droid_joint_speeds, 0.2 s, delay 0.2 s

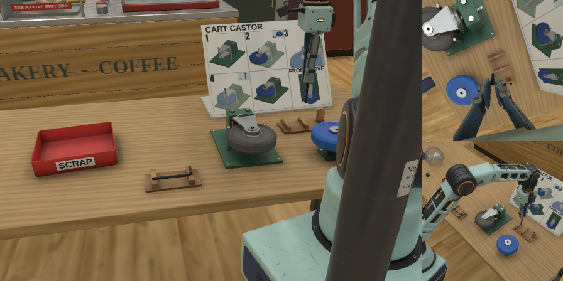R joints 35 37 11 74 -7 71 -93, 542 -271 179, -1 1 -100, 94 -34 -1, 11. Torso joints 256. Base. Camera -267 366 509, 81 -35 -47, -40 -92 -1

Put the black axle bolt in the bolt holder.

[0.01, 0.46, -0.18, -0.82, 0.08, 0.35, 0.51, 1.00, 0.001, 0.000, 0.000, 0.00]
